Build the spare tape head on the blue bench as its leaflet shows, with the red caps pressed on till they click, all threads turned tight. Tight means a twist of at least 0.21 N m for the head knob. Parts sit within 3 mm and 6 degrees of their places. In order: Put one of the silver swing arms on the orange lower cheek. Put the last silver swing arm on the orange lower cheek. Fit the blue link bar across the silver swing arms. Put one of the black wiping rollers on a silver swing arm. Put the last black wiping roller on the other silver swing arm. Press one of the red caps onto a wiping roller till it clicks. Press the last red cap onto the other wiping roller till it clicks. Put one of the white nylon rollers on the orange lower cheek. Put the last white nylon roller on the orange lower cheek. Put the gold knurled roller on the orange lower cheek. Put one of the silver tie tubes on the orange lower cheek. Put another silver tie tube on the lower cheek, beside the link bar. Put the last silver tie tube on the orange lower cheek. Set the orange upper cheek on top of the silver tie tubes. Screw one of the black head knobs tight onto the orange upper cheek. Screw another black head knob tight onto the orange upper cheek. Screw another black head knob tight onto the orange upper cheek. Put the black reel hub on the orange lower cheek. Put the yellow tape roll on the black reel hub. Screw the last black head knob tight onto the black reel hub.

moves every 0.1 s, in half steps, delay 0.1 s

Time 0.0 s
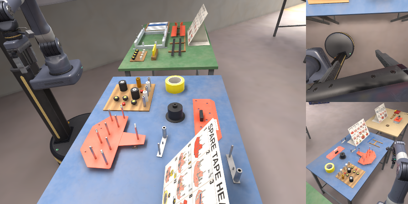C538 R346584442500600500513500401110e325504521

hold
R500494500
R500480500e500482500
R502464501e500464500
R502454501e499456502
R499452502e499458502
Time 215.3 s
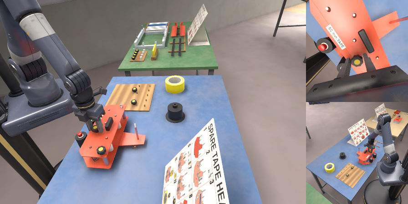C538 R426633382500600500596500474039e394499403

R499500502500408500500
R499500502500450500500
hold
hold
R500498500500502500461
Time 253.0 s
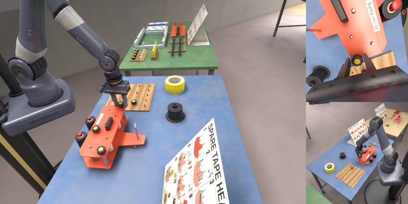C538 R447633420500600500401500516039e405500424

R498500499500390500500
R498500499500390500500
R500500500500390500500
R500498500500390500500
R500500500500390500500
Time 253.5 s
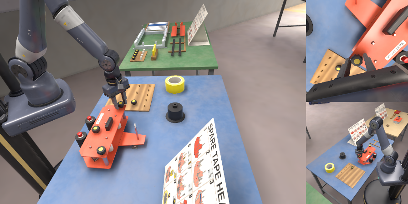C538 R446633420500600500437500423039e405500424

R498500499500392500500
R498500499500392500500
R500498500500390500500
R500498500500388500500
R500500500500390500500
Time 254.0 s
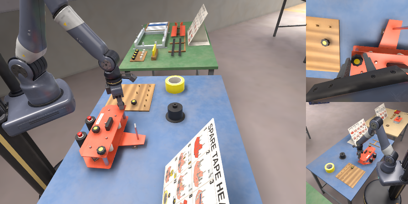C538 R447633420500600501535500406039e405500424

R498500499500390500500
R498500499498390499500
R500498500498390499500
R499498502500392500500
R500500500500390500500
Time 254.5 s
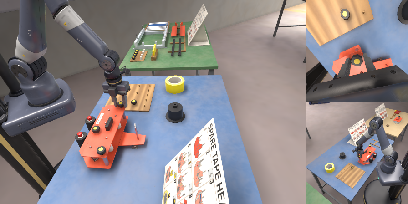C538 R447633420500600500599500483039e405500424

R498500499500390500500
R498500499500390500500
R498498499500414500500
R500498500500460500500
hold
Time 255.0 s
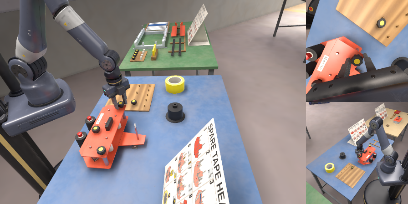C538 R446633420500600500569500572039e405500424

hold
R498500499500500500461
hold
hold
hold
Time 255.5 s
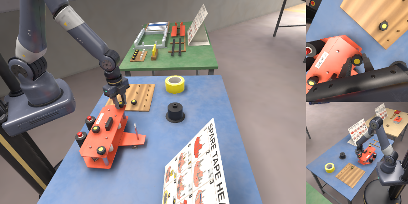C538 R447632420500600500566500575032e405500424

hold
hold
R499500502500526500500
R499500502500570500500
R499500502500598500500
R500500500500608500500
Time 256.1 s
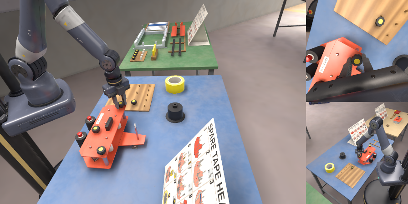C538 R447633420500600500582500557031e405500424

R500500500500612500500
R500500500500610500500
R500500500500608500500
R500500500500610500500
R500500500500610500500
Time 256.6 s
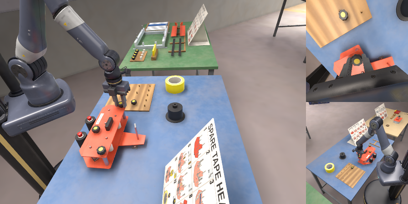C538 R446633420500600500591500458031e405500424

R500500500500610500500
R500500500500610500500
R500500500500612500500
R500500500500610500500
R500500500500608500500
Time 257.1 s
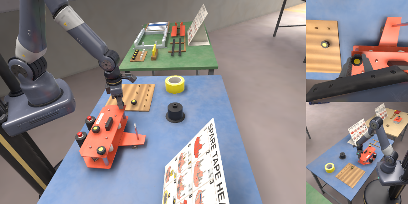C538 R446633420500600500509500400031e405500424

R500500500500610500500
R500500500500610500500
R500500500500610500500
R500500500500612500500
R500500500500610500500
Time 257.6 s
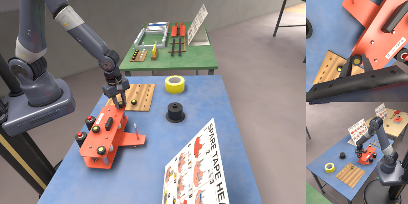C538 R446633420500600500419500442031e405500424

R500500500500608500500
R500500500500610500500
R498500499500610500500
R498500499500610500500
R498500499500610500500
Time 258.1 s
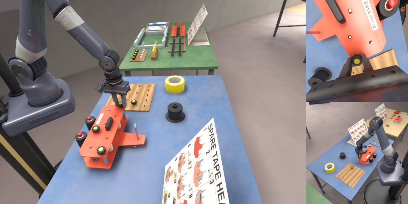C538 R447633420500600500409500541031e405500424

R498500499500610500500
R498500499500610500500
R498500499500584500500
R498500499500540500500
hold
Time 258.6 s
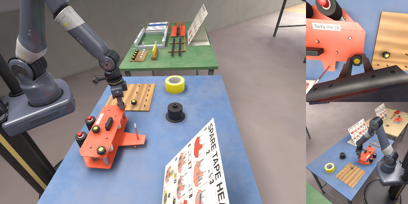C538 R447633420500600500482500598031e405500424

hold
R498500499500500500510
R498500499500500500508
hold
hold
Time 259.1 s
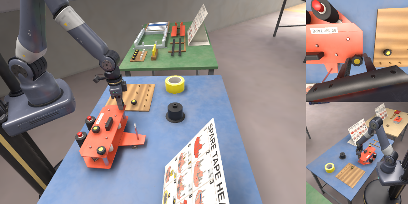C538 R446633420500600500487500599041e405500424

R500498500500492500500
R500498500500454500500
R500500500500412500500
R499500502500392500500
R499500502501390498500
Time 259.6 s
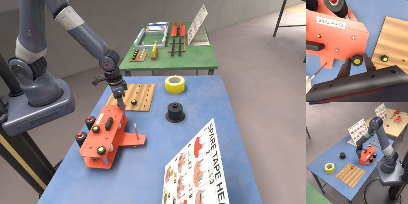C538 R446633420500600500455500589039e405501424

R498498499501392498500
R499498497500390500500
R500500500500390500500
R499500502500390500500
R498500499500388500500
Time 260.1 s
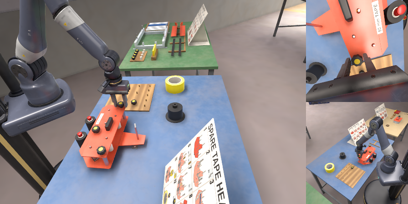C538 R447633420500600500400500506039e405500424

R498498499500390500500
R500498500500392500500
R500500500500390500500
R500500500500392500500
R498500499500390500500
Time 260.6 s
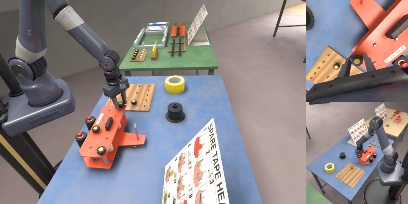C538 R447633420500600501445500416039e405500424

R498498499498390499500
R500500500498390499500
R499500502500390500500
R498500499500390500500
R498498499500390500500
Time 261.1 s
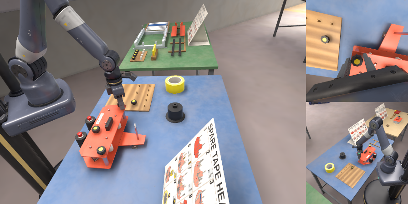C538 R447633420500600500545500411039e405500424

R500498500500390500500
R500500500500390500500
R498500499500392500500
R498500499500390500500
R500498500500390500500
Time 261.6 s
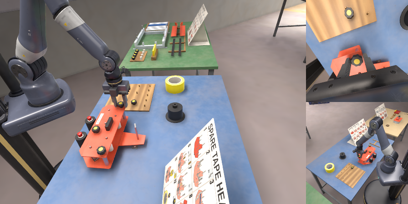C538 R446633420500600501600500493039e405500424

R500498500500392500500
R499500502500398500500
R499500502501436498500
R498500499501478498500
hold
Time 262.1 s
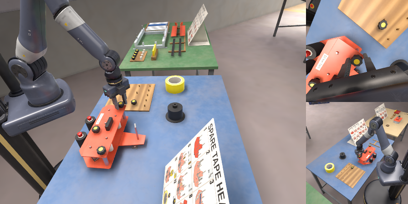C538 R447633420500600501567500574039e405501424

R500498500500500500461
R500498500
hold
hold
R500500500500508500500
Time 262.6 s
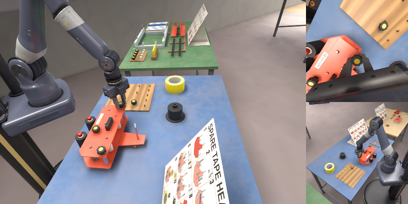C538 R446633420500600501566499575031e405500424

R500500500500546500500
R500500500500588500500
R500500500500606500500
R500500500500610500500
R500500500500610500500
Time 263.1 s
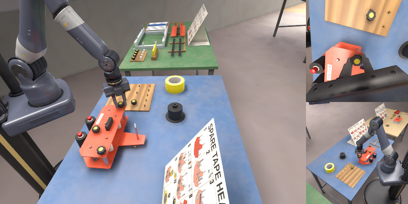C538 R446633420500600501596500530031e405500424

R500500500500610500500
R500500500500610500500
R500500500500610500500
R500500500502610501500
R500500500502608501500
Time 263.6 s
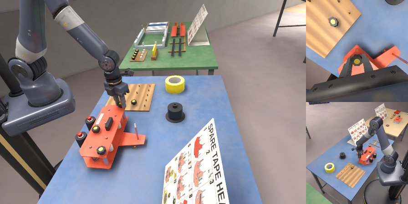C538 R446633420500600500573500432031e405500424

R500500500500610500500
R500500500500612500500
R500500500502610501500
R500500500502608501500
R500500500500608500500
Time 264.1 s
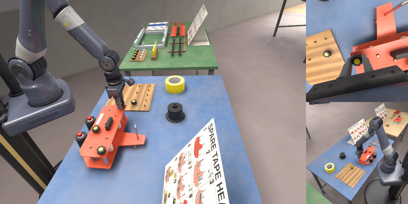C538 R446633420500600500478500403031e405500424

R500500500501610498500
R500500500501610498500
R500500500500610500500
R500500500500608500500
R500500500500610500500
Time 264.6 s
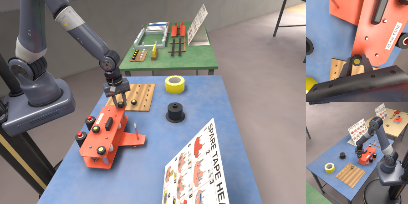C538 R446633420499600500405500470030e405501424

R500500500500610500500
R500500500500610500500
R500500500500608500500
R500500500500610500500
R500500500500610500500
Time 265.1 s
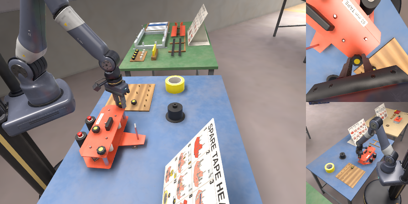C538 R446633420500600501426499567030e405501424

R500500500500602500500
R500500500500564500500
hold
hold
hold
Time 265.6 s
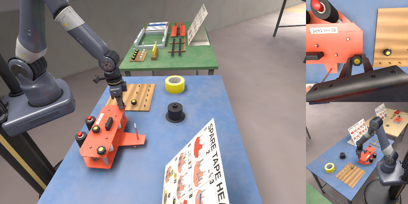C538 R446633420500600500487500599030e405501424

R500500500500500500510
R500500500500500500509
hold
hold
R498500499500474500500
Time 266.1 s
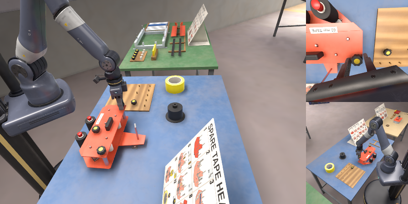C538 R447633420500600500487500599039e405501424

R498500499500430500500
R498498499500400500500
R497498501500392500500
R499500502500390500500
R500500500500390500500
